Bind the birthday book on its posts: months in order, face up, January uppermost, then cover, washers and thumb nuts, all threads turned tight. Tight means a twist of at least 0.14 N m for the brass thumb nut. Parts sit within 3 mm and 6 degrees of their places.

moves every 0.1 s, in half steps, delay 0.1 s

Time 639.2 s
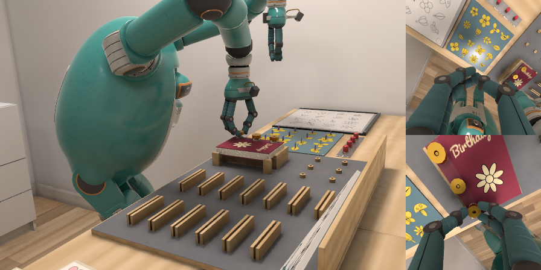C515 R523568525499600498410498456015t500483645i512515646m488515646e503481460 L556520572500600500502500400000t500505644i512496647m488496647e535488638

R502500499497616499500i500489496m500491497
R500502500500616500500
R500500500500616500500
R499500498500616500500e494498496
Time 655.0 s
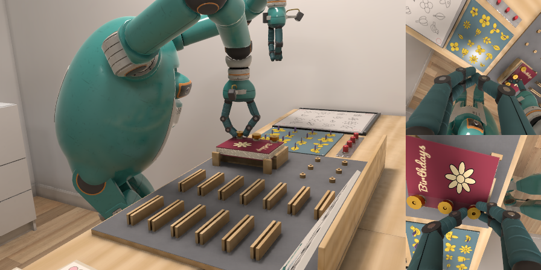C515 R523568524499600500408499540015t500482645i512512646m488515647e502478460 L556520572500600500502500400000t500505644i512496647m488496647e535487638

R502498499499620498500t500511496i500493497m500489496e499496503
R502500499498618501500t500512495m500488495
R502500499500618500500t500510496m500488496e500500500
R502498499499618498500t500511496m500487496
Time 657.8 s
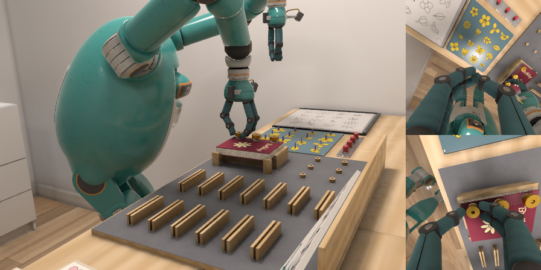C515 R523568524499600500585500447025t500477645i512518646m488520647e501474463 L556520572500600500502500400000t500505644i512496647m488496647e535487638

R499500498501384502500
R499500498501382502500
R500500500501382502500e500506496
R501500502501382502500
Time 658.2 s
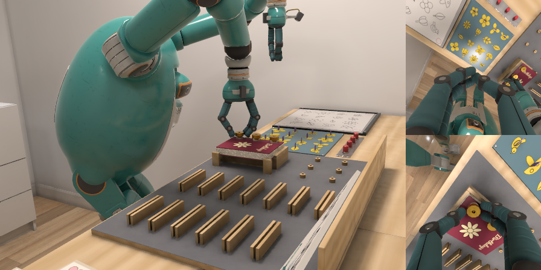C515 R522568524500600500590500543026t500478645i512521646m488521647e502476461 L556520572500600500502500400000t500505644i512496647m488496647e535488638

R502500499501382502500
R502500499501382502500e501512493
R500500500501384502500
R500500500502384499500
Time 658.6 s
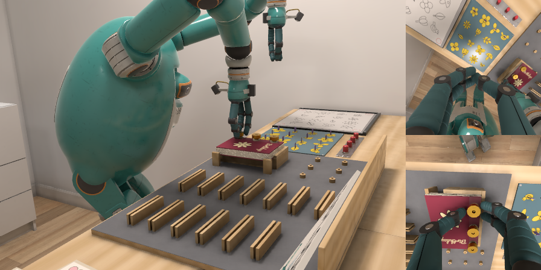C515 R523568524499600500533500594026t500478645i512521646m488521647e502477460 L556520572500600500502500400000t500505644i512496647m488496647e535488638

R500498500502382499500
R500500500501382502500e501506497
R503500501501382502500
R503500501500382500500
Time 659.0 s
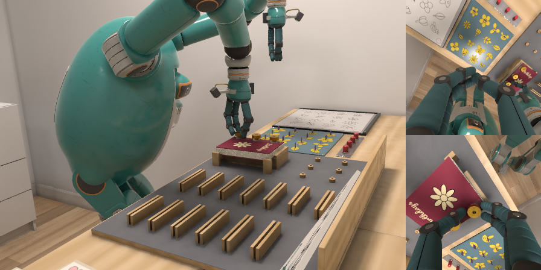C515 R523568524500600500448500585027t500478645i512521646m488521647e501478460 L556520572500600500502500400000t500505644i512496647m488496647e535488638

R500500500500382500500e501504497
R498500501501382502500
R500500500501382502500e502506499
R501500502500382500500
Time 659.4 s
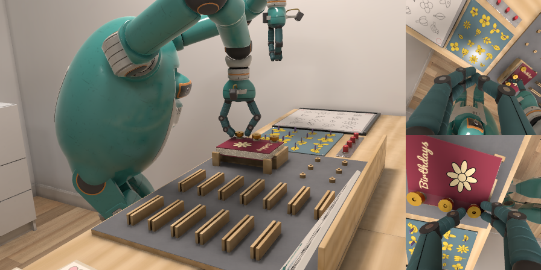C515 R523568524499600500400499501027t500478645i512521646m488521647e502479459 L556520572500600500502500400000t500505644i512496647m488497647e535488638

R501500502500382500500e503510496
R500500500501382502500
R499500498501392502500
R500500500500432500500
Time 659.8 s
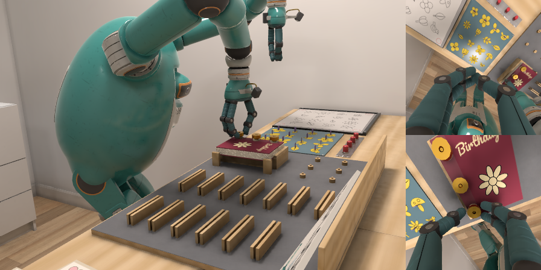C515 R523568525499600500428499430027t500478645i512521646m488521647e502481459 L556520572500600500502500400000t500505644i512496647m488497647e535488638

hold
hold
hold
hold
hold
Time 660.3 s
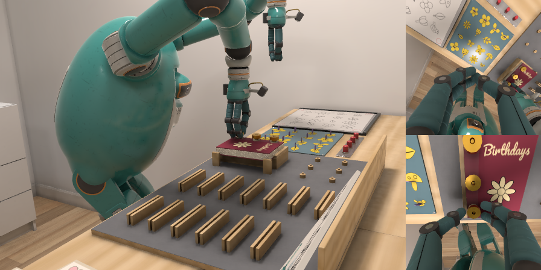C515 R523568525500600499452499412027t500478645i512521646m488521647e502480459 L556520572500600500502500400000t500505644i512496647m488496647e535488638

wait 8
R498500501500494500500t500501500i500499500m500498500
R498502501500492500500t500505500i500496500m500494500
R501502502500498500500
R500500500500506500500t500505500i500496500m500494499
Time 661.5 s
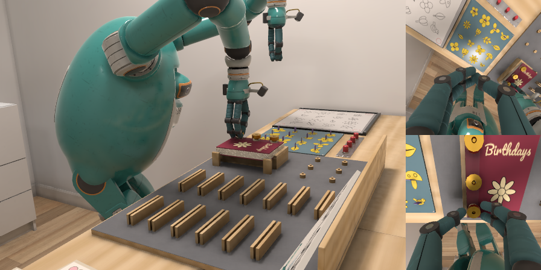C515 R523568525500600499455499411024t500479645i512520646m488520647e502480459 L556520572500600500502500400000t500505644i512496647m488497647e535488638

R500500500500510500500t500502500i500496500m500494499
R500500500500518500500t500499500i500496501m500499500
R500500500500552500500i500496500
R500500500500588500500t500504499i500499499m500497499e499502498
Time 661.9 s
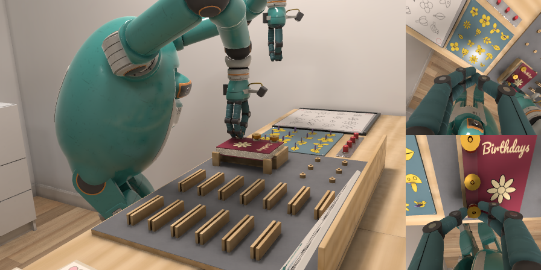C515 R523568525500600499448499415017t500481646i512516647m488516647e502480460 L556520572500600500502500400000t500505644i512496647m488496647e535488638

R500500500500606500500t500510497i500497498m500493498
R500500500499614498500t500514495i500494497m500490496
R500500500499618498500e499494503
R500500500499618498500t500509496i500495498m500493497
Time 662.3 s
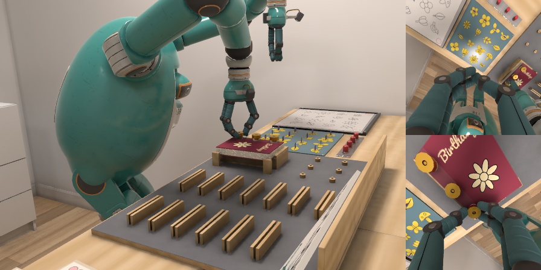C515 R523569525499600500403499474015t500483645i512515646m488515647e502479460 L556520572500600500502500400000t500505644i512496647m488496647e535488638

R500498500499618498500t500509496m500493497e500500500
R498498501499616498500t500510496i500494498m500492497
R498500501500618500500
R498500501500618500500t500511496m500491497
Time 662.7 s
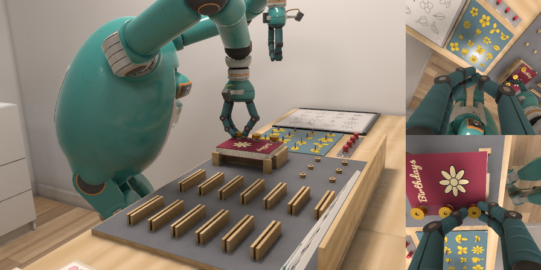C515 R523569524500600500419500559015t500483645i512515646m488515646e502479460 L556520572500600500502500400000t500505644i512496647m488496647e535487638

R500498500499618498500t500512496i500493498e498496501
R500498500499618498500t500513495i500492497m500490496
R500498500499618498500
R498500501499618498500t500512495e501498502
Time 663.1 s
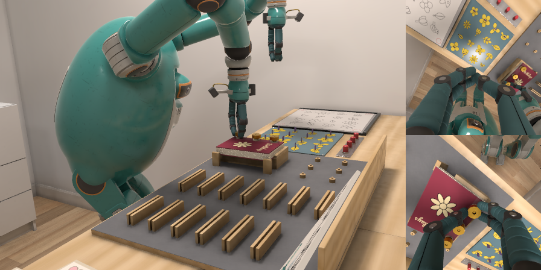C515 R522569524500600500495500600014t500483645i512515646m488515646e502478460 L556521572500600500502500400000t500505644i512496647m488496647e535488638

R498500501500618500500
R500500500500616500500
R500498500499618498500
R500498500499620498500e499496503
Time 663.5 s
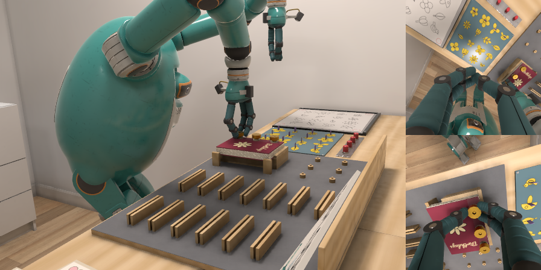C515 R522569525500600500574500567014t500484645i512515646m488515646e502476461 L556520572500600500502500400000t500505644i512496647m488496647e535487638

R500500500500618500500
R500500500500618500500
R500498500499618498500
R500500500499618498500e500494504
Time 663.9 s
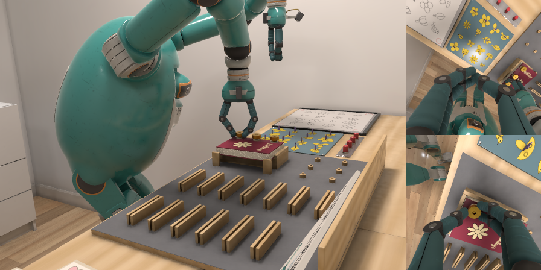C515 R522569525500600500596500473014t500483645i512515646m488515646e502474463 L556520572500600500502500400000t500505644i512496647m488496647e535488638

R500500500500618500500
R502500499500618500500
R502498499497618499500e501492506
R500498500497610499500
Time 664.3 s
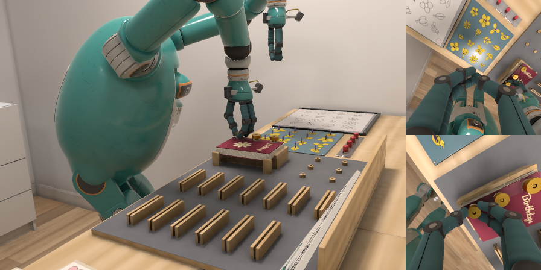C515 R522569525500600500549500413014t500483645i512514646m488515646e502473463 L556520572500600500502500400000t500505644i512496647m488496647e535487638

R500500500500568500500
Rt500509497i500494498m500492498
R500498500500498500500t500503499i500498499m500497499
R500498500500484500500t500499500i500501500m500501500
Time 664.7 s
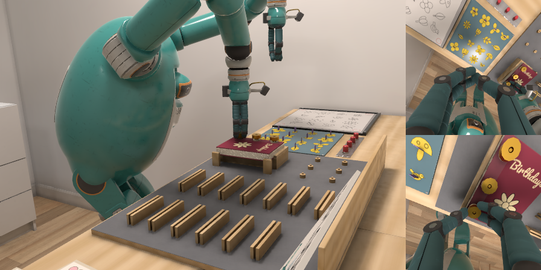C515 R523569525499600500498500400014t500483645i512515646m488515646e502472464 L556520572500600500502500400000t500505644i512496647m488496647e535487638

R498500501500450500500t500498500i500502500m500502500
R498500501500416500500t500497500i500503500m500503500e500510491
R500498500501396502500t500496500i500504500m500504500
R499500498501390502500
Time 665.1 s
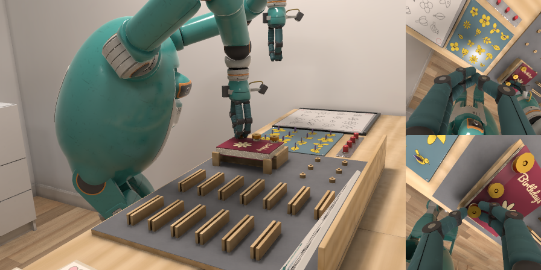C515 R522569525500600500534500406020t500481646i512517646m488517647e502473464 L556520572500600500502500400000t500505644i512496647m488496647e535488638

R500500500503388501500m500503500
R500500500501386502500e501510493
R500500500500386500500i500501500
R499500498500388500500
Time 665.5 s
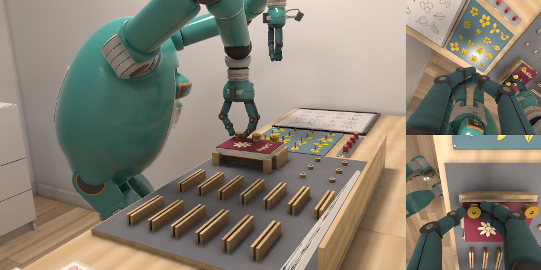C515 R522569525500600500593500463026t500478646i512520646m488521647e502474462 L556520572500600500502500400000t500505644i512496647m488497647e535488638

R499500498501388502500
R500500500501386502500e501510493
R502500499501386502500
R502500499501386502500
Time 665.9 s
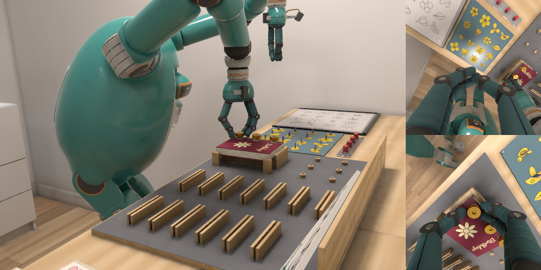C515 R522569525500600500589500546026t500478646i512521646m488521647e502476461 L556520572500600500502500400000t500505644i512496647m488496647e535487638

R500500500501388502500e500506496
R500500500500386500500
R500500500500386500500
R500500500501386502500e500506496
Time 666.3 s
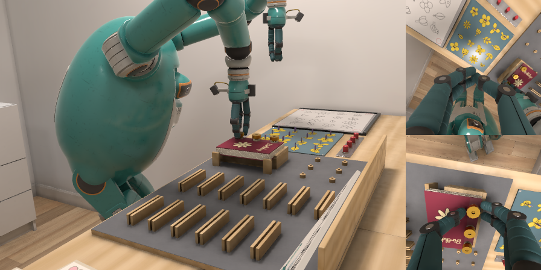C515 R522569524500600500523500597026t500478646i512521646m488521647e502477461 L556521572500600500502500400000t500505644i512496647m488497647e535488638

R500500500501388502500
R502500499501388502500
R503500501500386500500e502508495
R501500502500386500500
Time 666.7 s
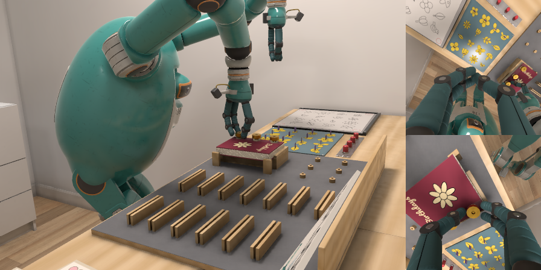C515 R523569524499600500441500581026t500478646i512521646m488521647e502478460 L556520572500600500502500400000t500505644i512496647m488496647e535488638

R500500500501386502500
R500500500501394502500
R500500500500434500500
hold
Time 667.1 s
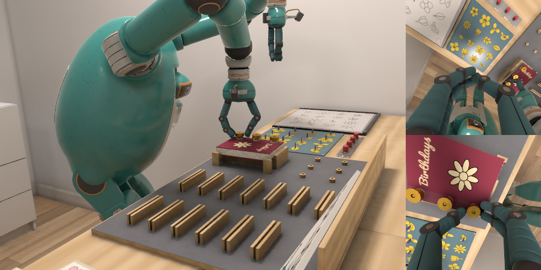C515 R523569525500600500400500510026t500478646i512521646m488521647e502479460 L556520572500600500502500400000t500505644i512496647m488496647e535487638

hold
hold
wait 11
R502500499t500505500i500497500m500495500
Ri500496500
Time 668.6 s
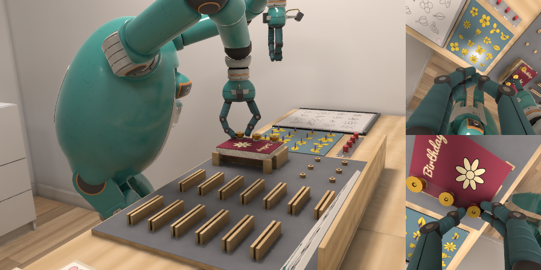C515 R523569524500600500400500500026t500478646i512521646m488521647e502479460 L556520572500600500502500400000t500505644i512496647m488496647e535487638

Rt500505500i500496500m500495500
Rt500506500i500496500m500494500
Rt500501500i500496501m500494500
Rt500500499i500499500m500499499
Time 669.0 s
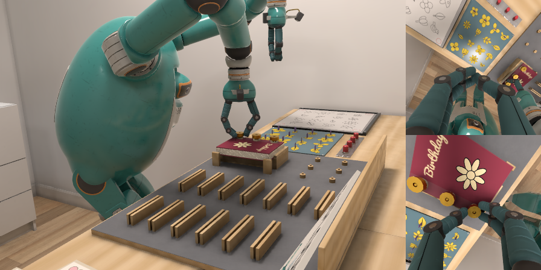C515 R523569524500600500400500500017t500482646i512517647m488516648e502479460 L556520572500600500502500400000t500505644i512496647m488496647e535487638

Rt500511495i500493497m500492496
Rt500522490i500486494m500485493
R500500500500506500500t500529485i500481491m500479490
R500500500500542500500t500527486e499506494
R497498499500580500500m500479491
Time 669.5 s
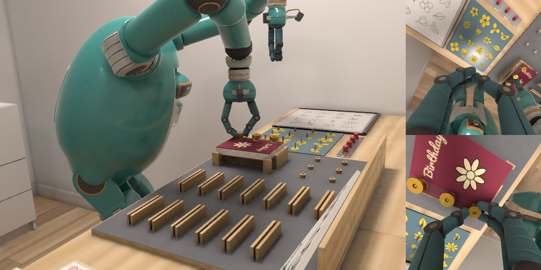C515 R523569524500600500400500506013t500485645i512515646m488514646e502479460 L557520572500600500502500400000t500505644i512496647m488496647e535487638

R499498498500598500500
R500498500499602498500
R498500501499600498500e500500500
R498498501499600498500
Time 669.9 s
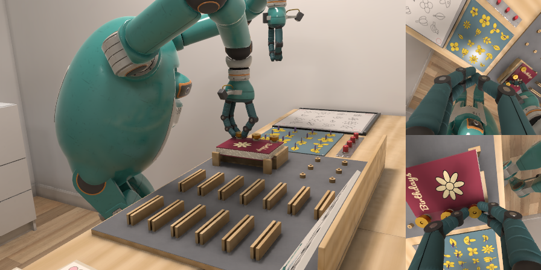C515 R523569524500600500430500571013t500485645i512515646m488514646e502478460 L556520572500600500502500400000t500505644i512496647m488496647e535487638

R500498500500602500500
R500498500500602500500
R500500500499602498500
R498500501499602498500t500520490i500486494m500483493e500500500
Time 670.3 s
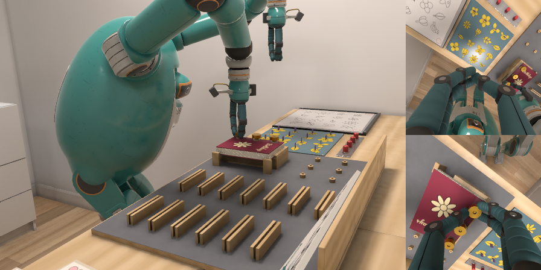C515 R523569524499600500499500600013t500485645i512515646m488514646e502478460 L556520572500600500502500400000t500505644i512496647m488497647e535487638

R500498500499602498500t500518492i500488495m500485494
R500498500500602500500
R501500502500602500500
R501502502498596501500
